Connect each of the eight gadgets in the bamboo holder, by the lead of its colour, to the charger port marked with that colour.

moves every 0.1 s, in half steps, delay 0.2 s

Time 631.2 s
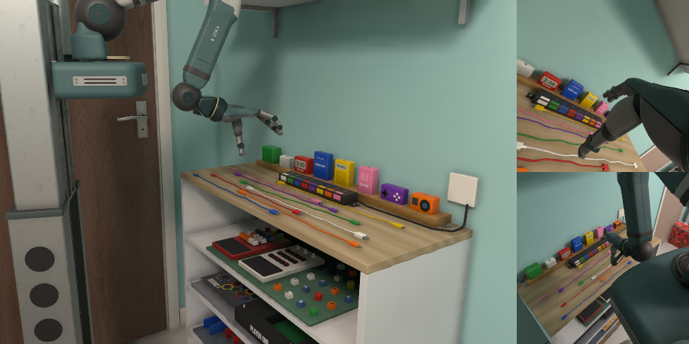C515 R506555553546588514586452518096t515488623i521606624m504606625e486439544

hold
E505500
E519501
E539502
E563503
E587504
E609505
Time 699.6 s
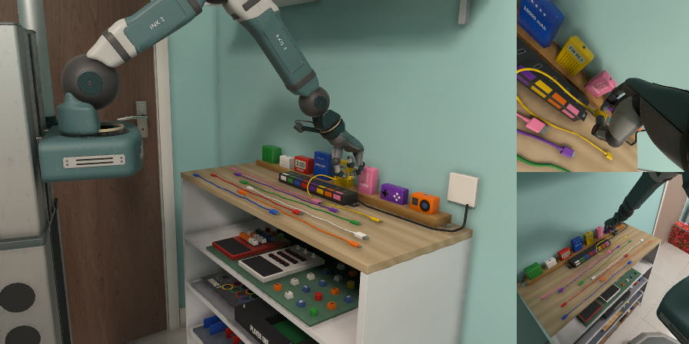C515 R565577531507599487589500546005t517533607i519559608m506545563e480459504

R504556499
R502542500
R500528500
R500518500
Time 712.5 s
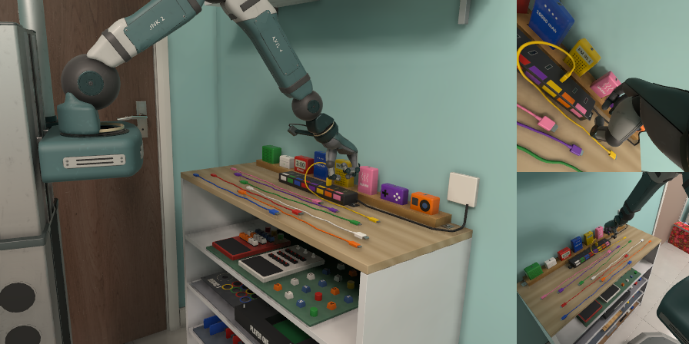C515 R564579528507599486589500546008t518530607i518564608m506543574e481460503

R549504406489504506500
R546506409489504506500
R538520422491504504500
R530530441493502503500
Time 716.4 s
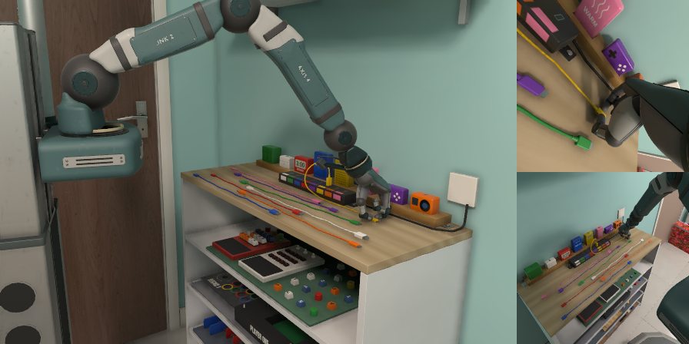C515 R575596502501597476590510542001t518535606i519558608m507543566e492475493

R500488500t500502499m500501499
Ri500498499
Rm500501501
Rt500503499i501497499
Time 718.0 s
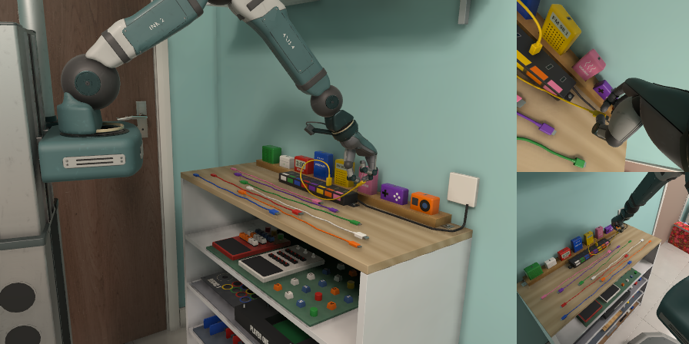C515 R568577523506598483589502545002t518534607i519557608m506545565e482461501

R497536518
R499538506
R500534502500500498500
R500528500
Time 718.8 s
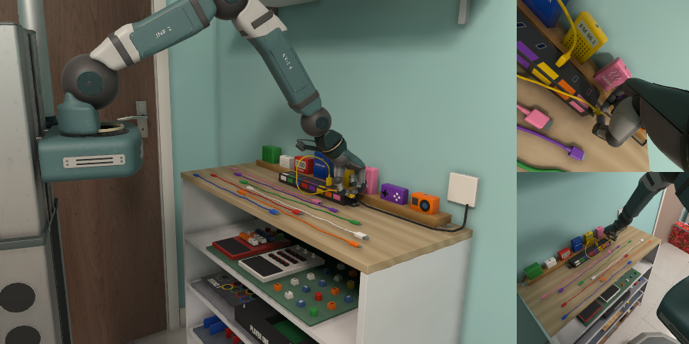C515 R567590530507599486589500546002t517534606i519558608m506545565e486468505

hold
R498504500t501503499
R498508500t501502499
R500512500m500499501
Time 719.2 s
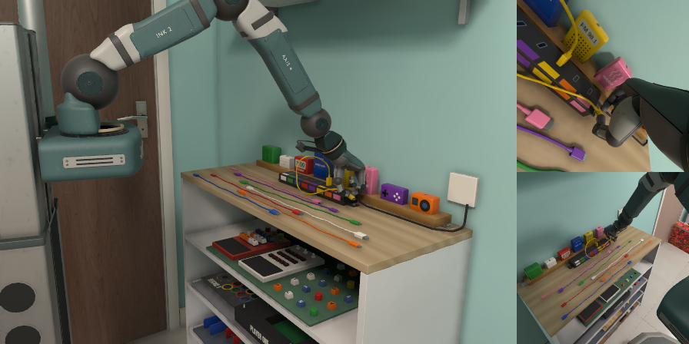C515 R567590530507599487589500546002t517534606i519558608m506545565e486468505

R500512500t501503499
R500510500
R500510498i501497498
R500508498t502504499i501496498m500501499
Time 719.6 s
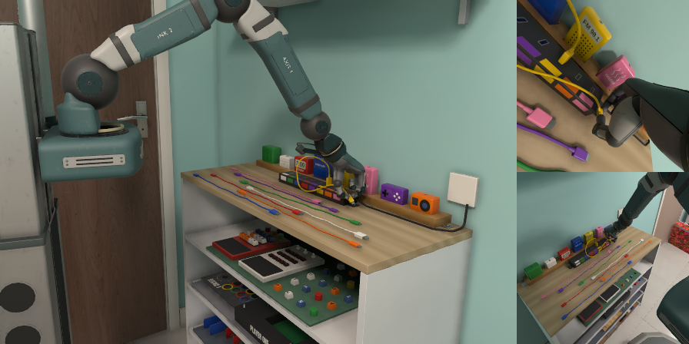C515 R566592530507599486589500546001t517534606i519557608m507544566e487470505

R500506500t501502499i500498498
Ri500498499m500500501
hold
hold
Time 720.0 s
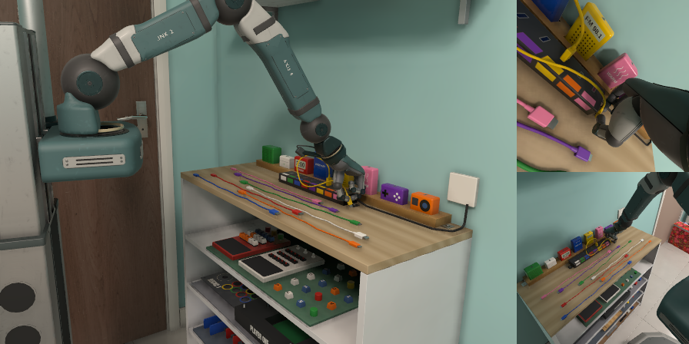C515 R566593530507599487589500546002t517534606i519557607m507545565e488470506

R498504500
R498504502
Rt502502500
R497506504
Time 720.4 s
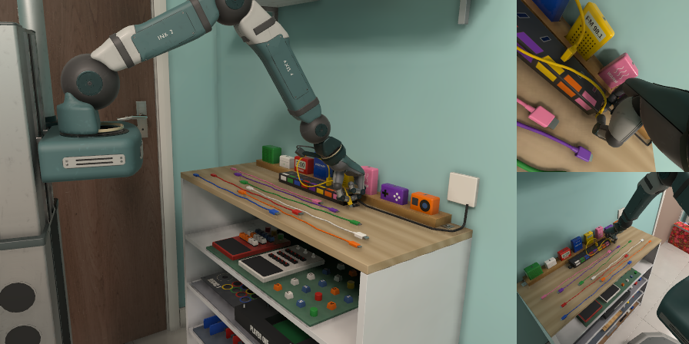C515 R566593530507599487589500546001t517534606i519557608m507544567e488470506

hold
R497504504500500500500
hold
R498502502
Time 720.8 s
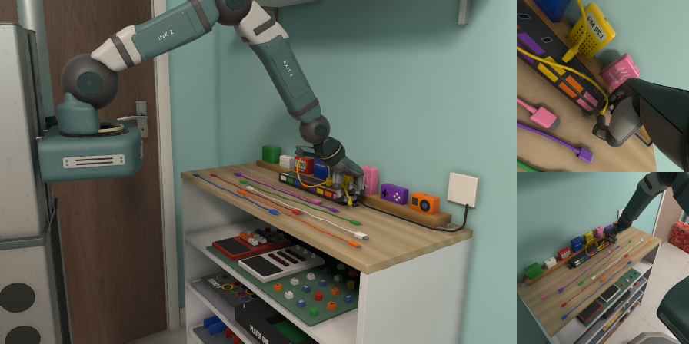C515 R566594531507599487589499546002t518534607i518558608m507544567e488471506

R498502502
R498502502500500502500
Rm500500501
Rt501502499
hold
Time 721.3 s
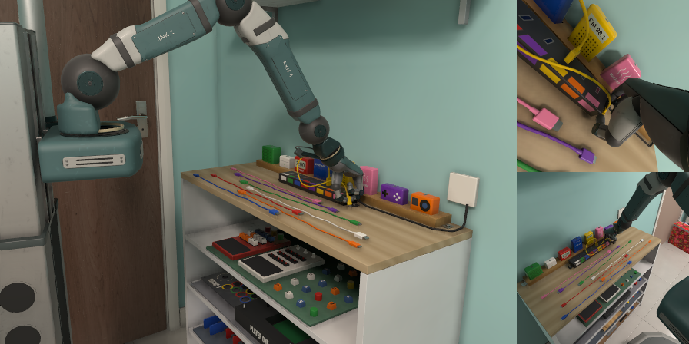C515 R566594531507599487589500546002t518534607i518558608m507544567e488471506

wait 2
Rt501505498i501495498
R500498498t501508496i501493496m500500499
R501498496t502509496i502491495m500501498
R503494496t502509496m500500497
R503486494t502508497i502493496m500500497
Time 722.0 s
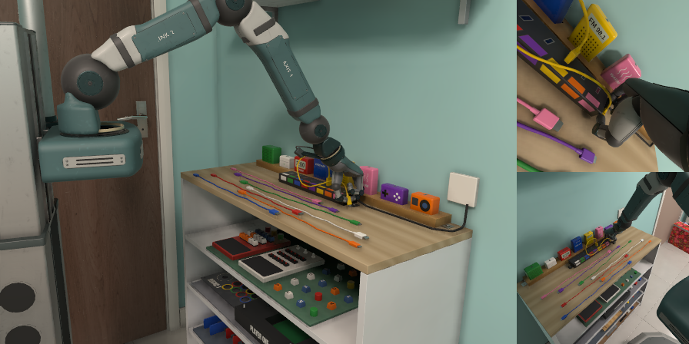C515 R566594531506599487589500546002t517534606i518558608m507544567e488471506

R503476494t501505498i500495497m500500497
R503468496t501504499i500496498m500501498
R500464500
R498460510498496498500t500504498
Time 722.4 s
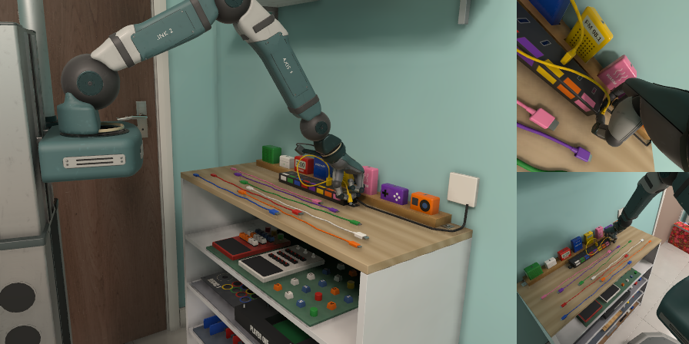C515 R566590530507599487589500546002t518534607i519558608m507544564e486468505

R496462522496490497500m500500501
R497476536494486497500
R497496544492482498500
R499506549493480496500
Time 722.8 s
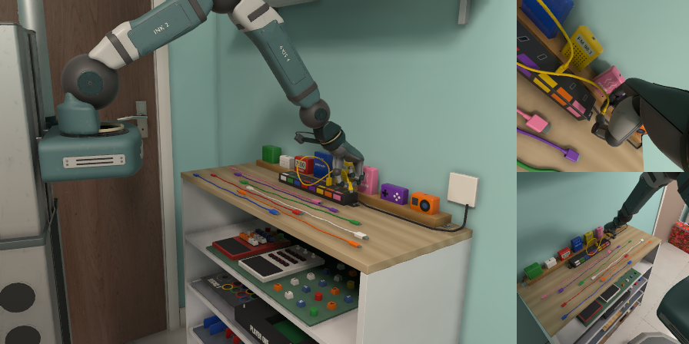C515 R566582533509599485586500550002t518534607i519558608m507545563e483463506

R497506544494482497500
R497504528496490497500
hold
hold
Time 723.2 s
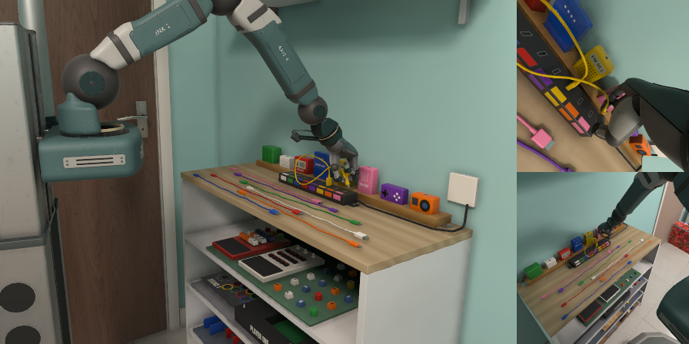C515 R566583542513597482579501561002t518534607i519558608m507545564e483465510

hold
hold
hold
hold
hold
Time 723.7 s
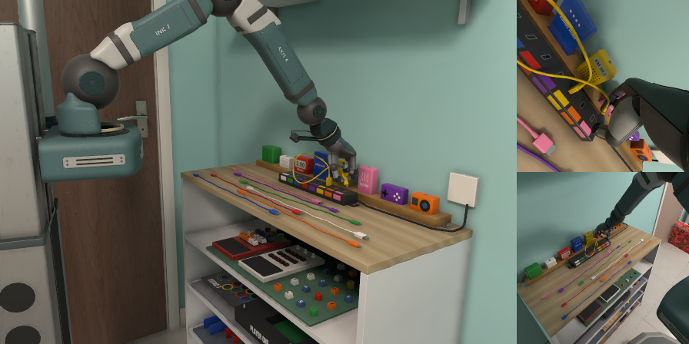C515 R565583543514597482579501561002t518534607i519558608m507545564e483465510

R500500502
R499510504509508498500i500496498
R497520506515516497500t500503499i500497498m500500501
R497520504513512498500
R500514502m500499502
R500508498t500502499m500499502
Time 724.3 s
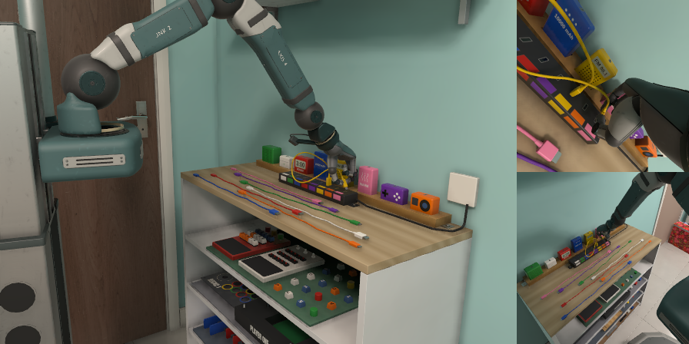C515 R565586544514598488583495555002t518534607i518558608m507545564e484467511

R503504496500500500500m500499502
R503500494i500497499m500500502
R503500494
R503498494498500500500
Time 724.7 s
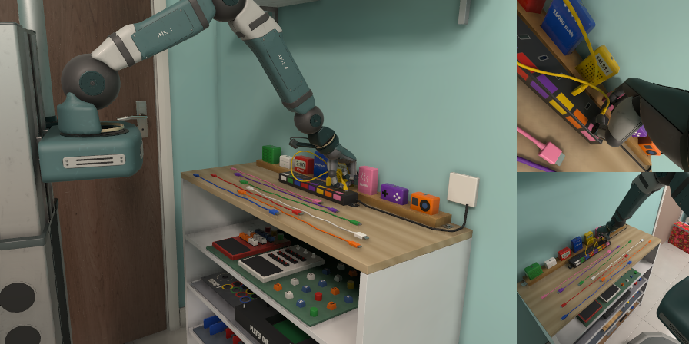C515 R565587543514598488584495555002t518534607i518558608m507544567e484468511

R504498493
R505498493
R505500495
R503500494
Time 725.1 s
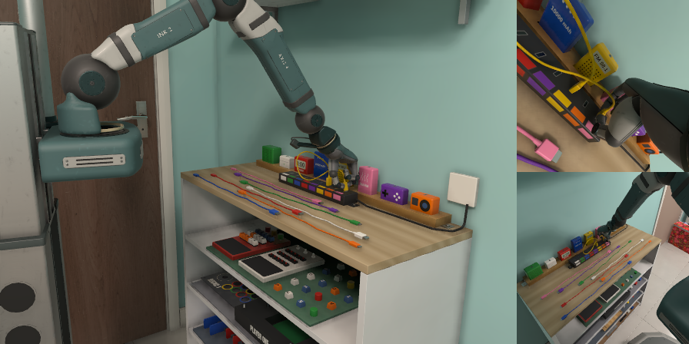C515 R566587542514598487583495555002t518534607i518558608m507544567e485468510

R504500493498500498500
hold
R500500498500500500500
hold
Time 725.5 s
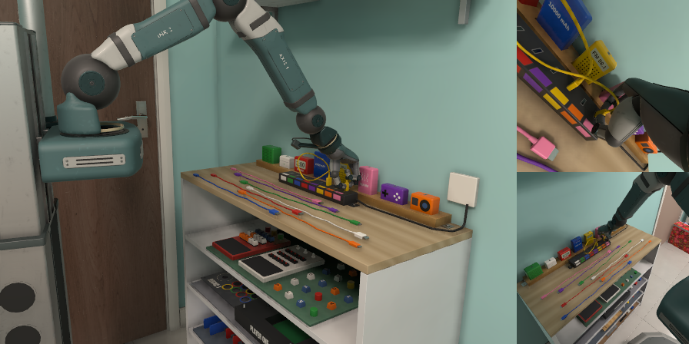C515 R567587541515598487583495555002t518534607i518558608m507544567e485468510

hold
R500498500t500503498
R500494500t500505498i501495498m500500499
R500488500t500506497i501495497m500500497
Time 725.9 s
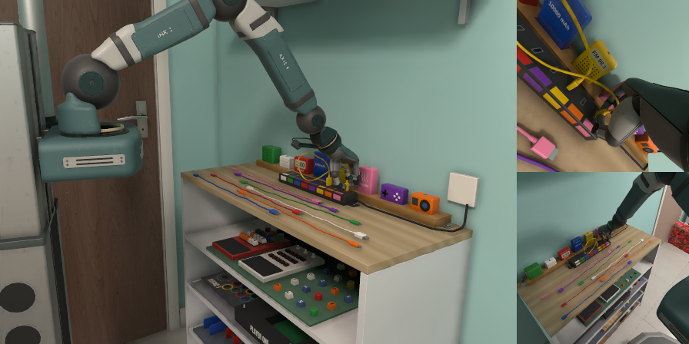C515 R567587541515598487583495555002t518534606i518558608m507544567e485468510

R500484500
R500482500m500500497
R498482502
R500488502
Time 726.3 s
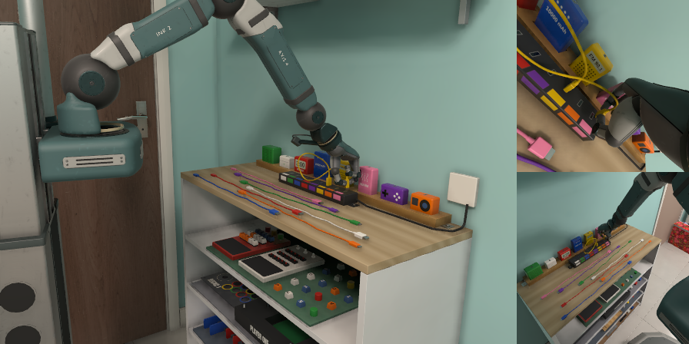C515 R567584541515598487583495555002t518534606i518557608m507544565e484466509

R500494500
Rm500501499
hold
hold
hold
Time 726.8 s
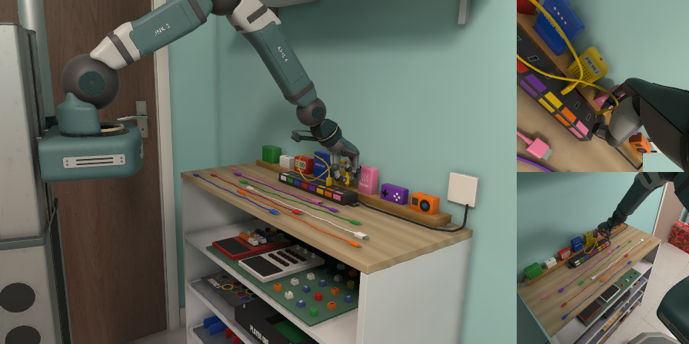C515 R567582541515598487583495555002t518534606i518557608m507545563e483465509

R500496500
R500466500
R500432500
R498414502
R496416507503500496500
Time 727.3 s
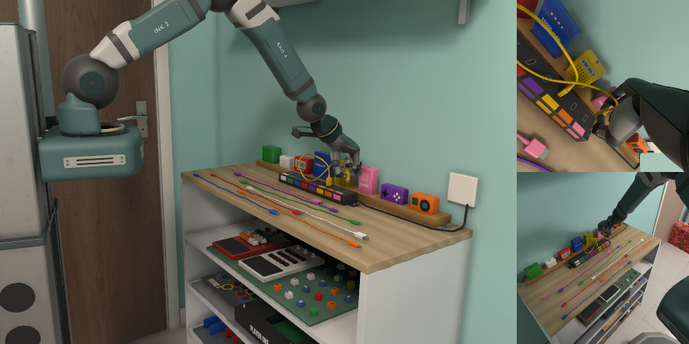C515 R567575541515598487583495555002t518534606i518557608m507545563e480460508

R491432527510500490500
R483448546518502481500
R478472559523500478500
R482490562523500478500
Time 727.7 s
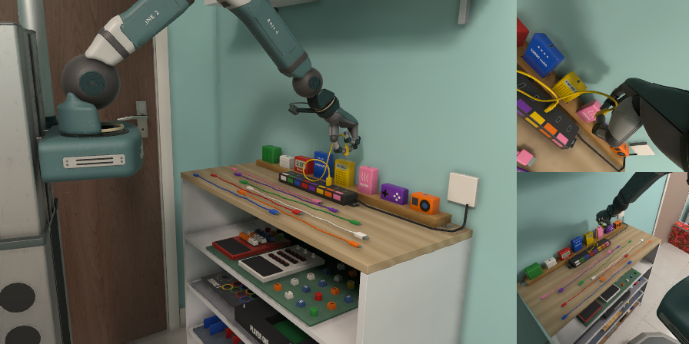C515 R565560547522597494583484554002t518534606i518557608m507545563e472452507

R499502559520498481500
R516506554515498487500
R528508542509500494500
R533506531
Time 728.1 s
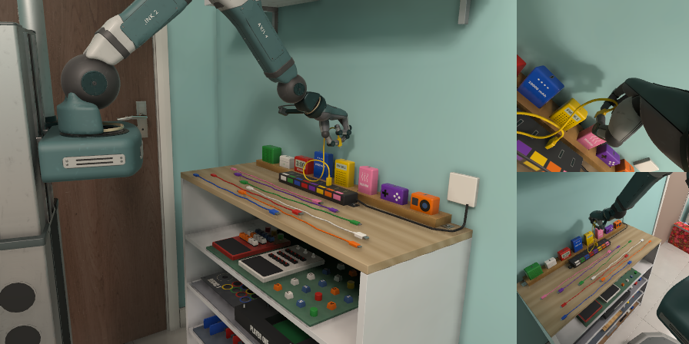C515 R565559560535593507579466551002t518534606i518557608m507545563e472454512

R521502516
R507500505
hold
hold
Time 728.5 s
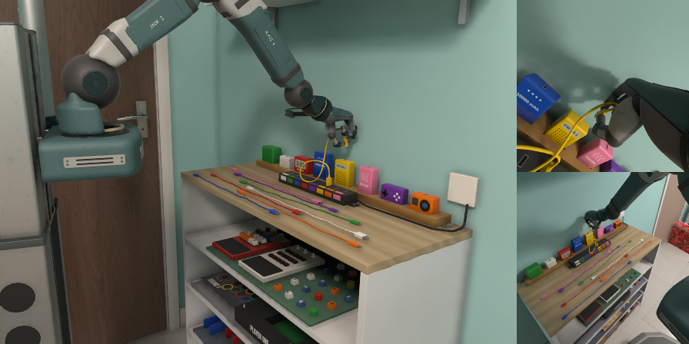C515 R570560564536593509579465550002t518534606i518557608m507545563e475458514

hold
hold
hold
hold
R500500500500500500500
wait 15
R500492498
R503484496
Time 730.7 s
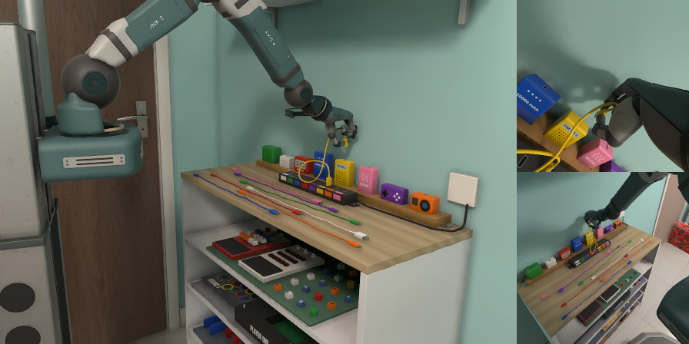C515 R570560564536593509579465550002t518534606i518557608m507545563e475458514

R503480494
R503480496
R500488498500500500500
hold
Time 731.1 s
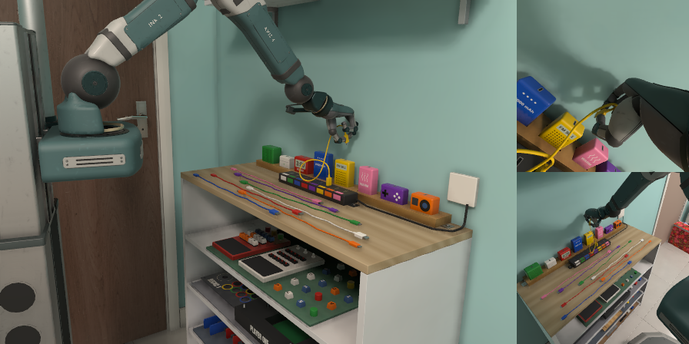C515 R570556563536593509579465550002t518534606i518557608m507545563e474456513

hold
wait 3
R502512502
R501526504
R501532504
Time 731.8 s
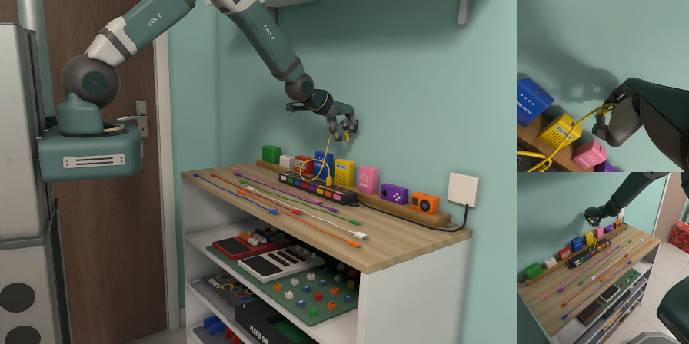C515 R570557563536593509579464550002t518534606i518557608m507545563e474456513

R501530504500500502500
R501530504
R501530504
R501528504
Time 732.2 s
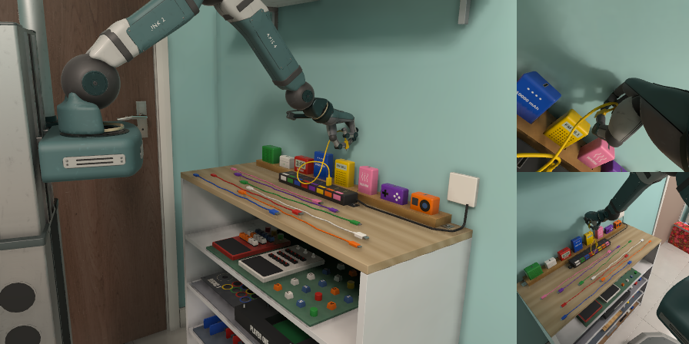C515 R570563564535593509579465550002t518534606i518557608m507545563e477460515

R501524504500500502500
R500516502
R500510502i501494497
R502508500
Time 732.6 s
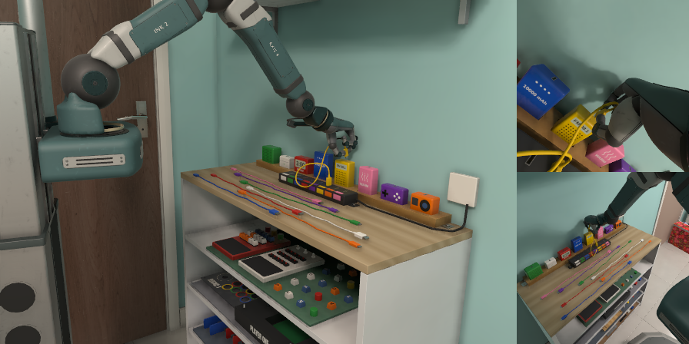C515 R570568565534593509579466550002t518534606i518557608m507545563e479463516

R502504500
hold
hold
Rt501507497i502493497
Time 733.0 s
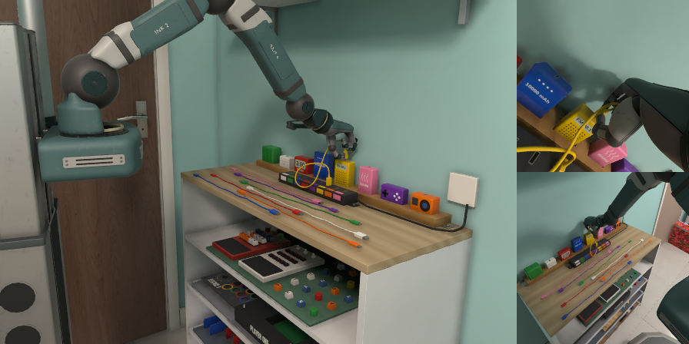C515 R570569565535593509579466550002t518534606i518557608m507545563e479464516

Rt501509496i502492496
Rt501510495i502491495
Rt501511495i501490494
Rt501512494i501489493
hold
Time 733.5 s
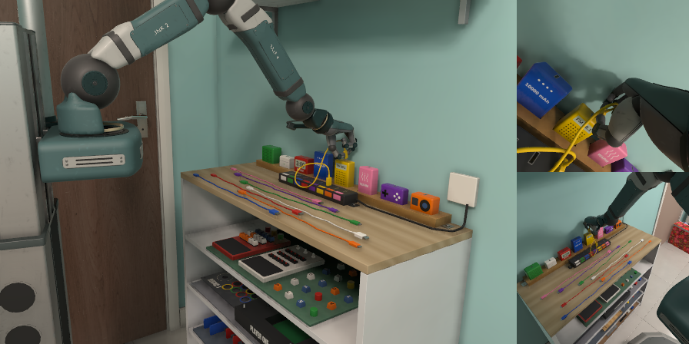C515 R570569565535593509579466550002t517534606i519557608m507545563e479464516

hold
R500496498
R500490498
Rt501511495i502490495
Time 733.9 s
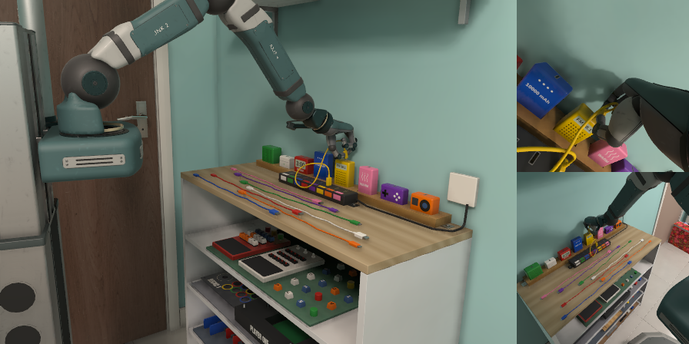C515 R570569565534593509579466550002t517534606i518557608m507545563e479463516

R500494500t501507497i501494497
R497498504t501506498
R495500507502500500500
R495502505
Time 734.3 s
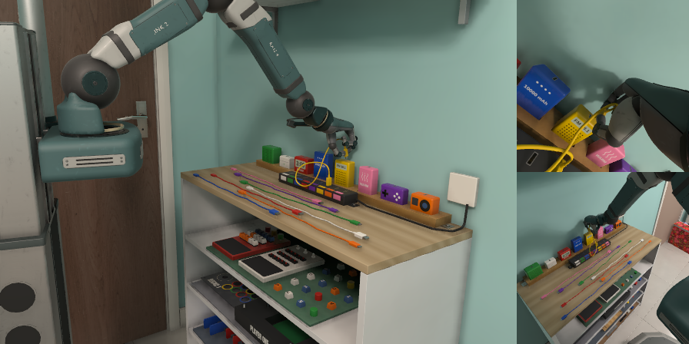C515 R570568565534594509579466550002t517534606i518557608m507545563e478463516

R498504502
R500506500
R500506500
R500504500
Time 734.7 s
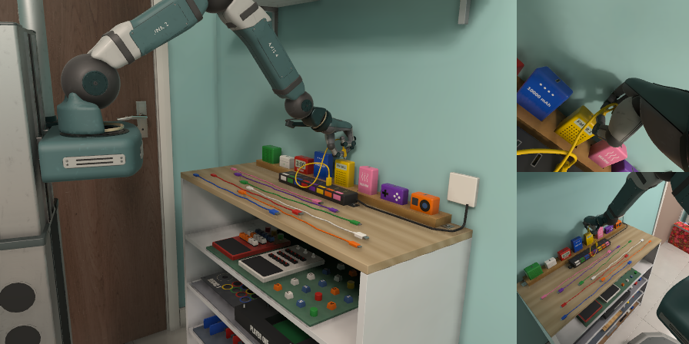C515 R570569566534594510579466550002t517534607i518557608m507545563e478463516

R500504500
hold
hold
hold
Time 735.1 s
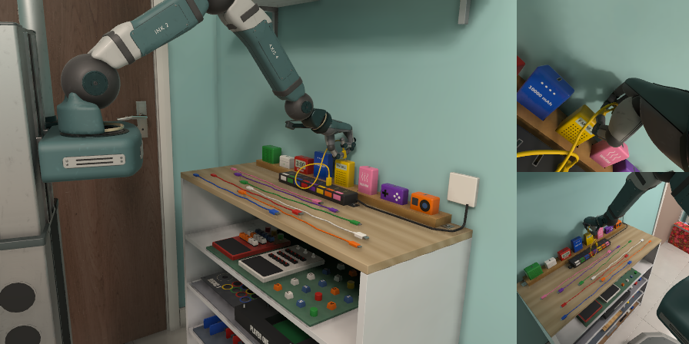C515 R570569566534593510579466550002t517534607i518557608m507545563e479464517

hold
R500494500
R500490500
R500492500
hold
R500500498
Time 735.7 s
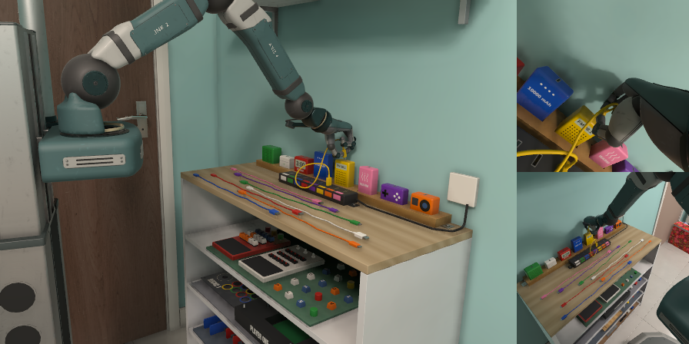C515 R570568566534594510580466550002t517534607i518557608m507545563e478463516

hold
R502500498
R502502500
R500504500
R500504500
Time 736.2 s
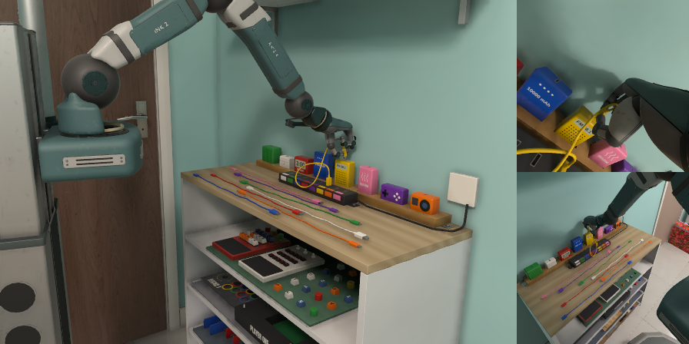C515 R570568566534594510580466550002t517534607i518557608m507545563e478463516

R500504500
R500504500
hold
hold
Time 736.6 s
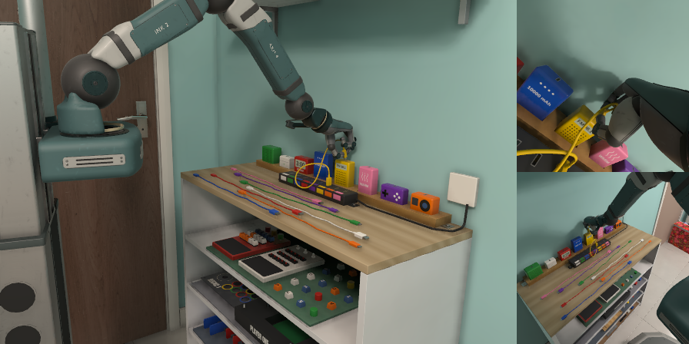C515 R570569566534594510580466550002t517534607i518557608m507545563e479463517

R500502498
hold
hold
R500494500
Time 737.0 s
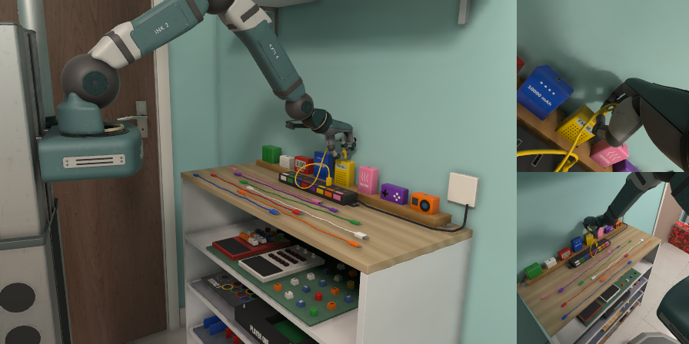C515 R570569566534593510580466550002t517534607i518557608m507545563e479464517

R500490500
R500492500
hold
R498498502
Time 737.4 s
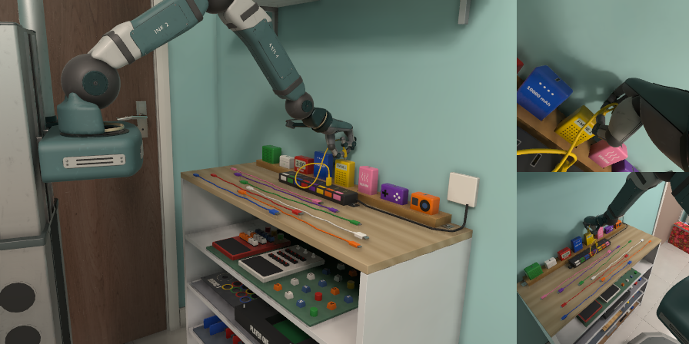C515 R570568566534594510580466550002t517534607i518557608m507545563e478463516

R498500502
R498502502
hold
R500504500
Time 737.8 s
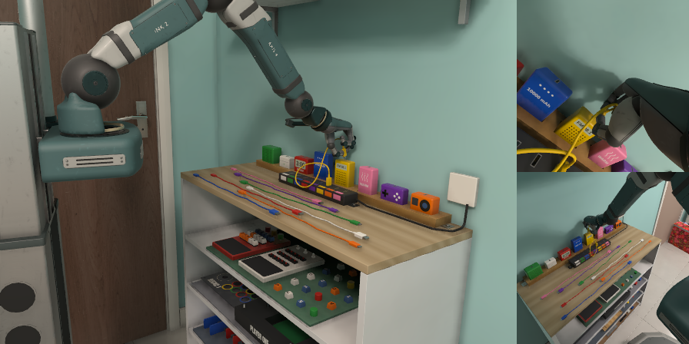C515 R569568566534594510579466550002t517534607i518557608m507545563e478463516

R500506500
hold
R500504500
hold
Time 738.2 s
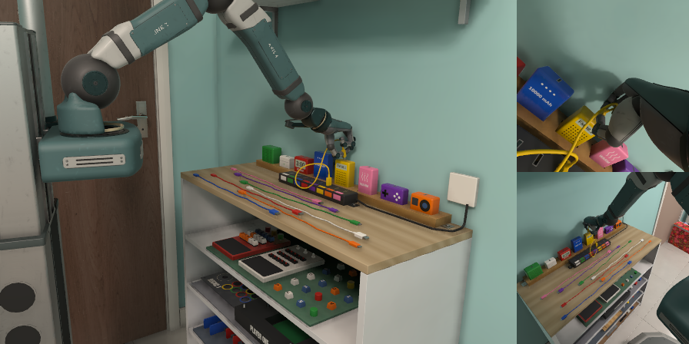C515 R569569566534594510579466550002t517534607i518557608m507545563e479463517

hold
hold
hold
R500496500
R500490500
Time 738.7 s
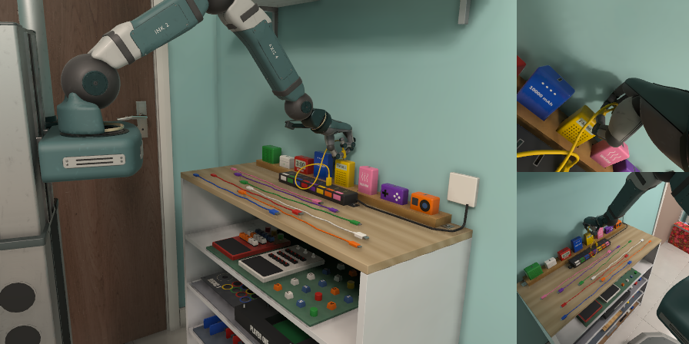C515 R569569566534594510579466550002t517534607i518557608m507545563e479463517

hold
hold
R502500498
R505500497
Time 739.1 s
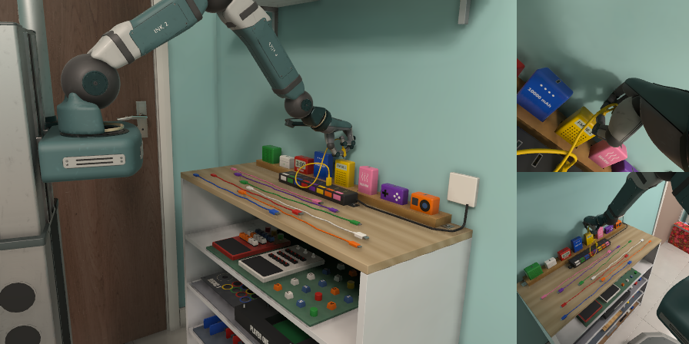C515 R569568566534594510579466550002t517534607i518557608m507545563e478463516

R505500497
R502502498
R500504498
R500506500
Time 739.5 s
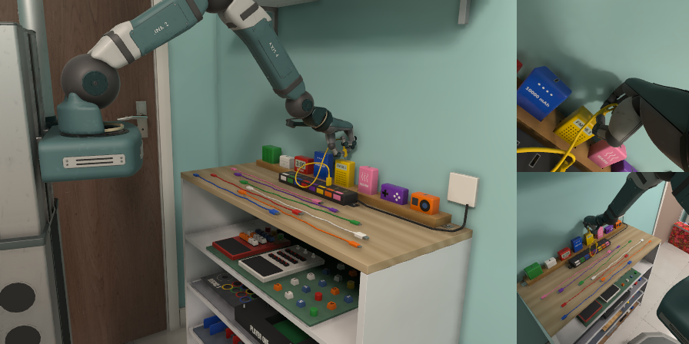C515 R570568566534593510580466550002t517534607i518557608m507545563e478463516

R500506500
R500504500
hold
hold
